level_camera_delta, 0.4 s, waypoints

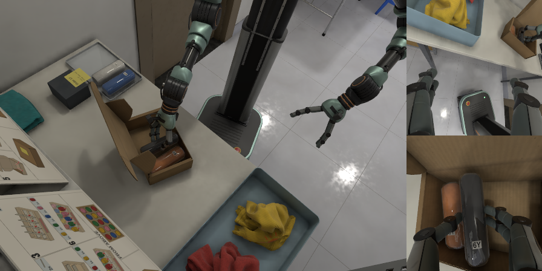R -44 1011 555, -21 89 -41, -54 24 80, 38, tips 0 -28 145, 12 25 146, -12 27 146. L 505 896 588, -60 75 -28, -73 -37 58, 126, tips 0 75 146, 12 -74 147, -12 -74 146. Base. Camera 1080, 11 86 51, 99 -12 0

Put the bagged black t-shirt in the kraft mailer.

R500527501500500500485t500511497i500492498m500490498 L500500501t500500500i500501500m500501500 B500500500
